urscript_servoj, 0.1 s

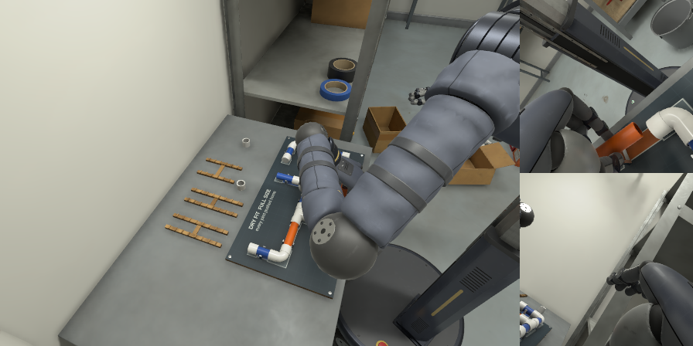R joints -47 39 -19 122 -4 33 13, 258 -102 152, 61 61 -50, 36 35 86, 96, tips 15 -12 123, 21 106 124, 4 106 125, -13 107 122, -28 104 102. L joints -6 56 -28 119 82 -86 -118, 234 232 56, 11 -18 -98, 86 51 0, 7, tips 16 -31 124, 15 -60 126, 7 -45 63, -10 -43 56, -22 -42 51. Torso joints 842. Camera -36 718 700, 54 -41 -73, -61 -79 -1
servoj([-0.8206, 0.6794, -0.3246, 2.1223, -0.0630, 0.5785, 0.2309]) # right
rq_move(0) # right
set_thumb([0.015, -0.012, 0.123]) # right
set_index([0.021, 0.106, 0.124]) # right
set_middle([0.004, 0.106, 0.125]) # right
set_ring([-0.013, 0.107, 0.122]) # right
set_little([-0.028, 0.104, 0.102]) # right
servoj([-0.1058, 0.9729, -0.4854, 2.0829, 1.4268, -1.5019, -2.0524]) # left
rq_move(237) # left
set_thumb([0.016, -0.031, 0.124]) # left
set_index([0.015, -0.060, 0.126]) # left
set_middle([0.007, -0.045, 0.063]) # left
set_ring([-0.010, -0.043, 0.056]) # left
set_little([-0.022, -0.042, 0.051]) # left
set_torso([0.842])

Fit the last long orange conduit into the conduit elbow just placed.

servoj([-0.1077, 0.9571, -0.5029, 2.0545, 1.4045, -1.4908, -2.0771]) # left
rq_move(255) # left
set_thumb([0.018, -0.048, 0.119]) # left
set_index([0.019, -0.043, 0.119]) # left
set_ring([-0.010, -0.042, 0.056]) # left
